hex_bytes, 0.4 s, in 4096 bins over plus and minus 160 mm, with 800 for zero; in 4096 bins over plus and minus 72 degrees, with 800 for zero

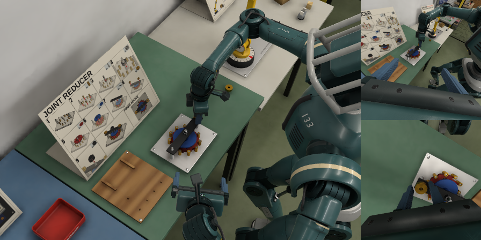R 118 1282 923, 1 100 1, 8 1 -100, 39. L 98 1042 541, 7 51 86, 99 3 -10, 110. Base. Camera 1363, 4 82 58, 100 -4 0

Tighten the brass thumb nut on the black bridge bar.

8008008027FC7FD677C63800800800800800800000800800800
